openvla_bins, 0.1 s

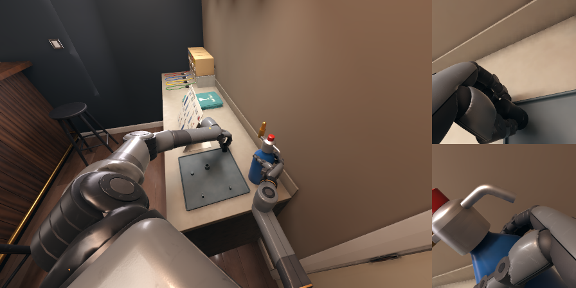R 236 60 676, -21 -52 83, 98 -16 15, 80, tips 28 -7 124, 27 85 125, 6 94 125, -17 93 121. L 56 8 905, 0 72 69, -75 46 -48, 25, tips 17 -27 123, 25 -69 125, 6 -67 124, -13 -40 63. Base. Head 36 44. Camera 691, 0 -72 -70

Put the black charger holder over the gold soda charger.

128 128 128 128 128 128 174 128 128 128 128 128 128 128 128 128 128 128 128 128 122 122 128 128 128 26 128 128 128 128 128 128 128 128 128 128 128 127 128 128 128 128 128
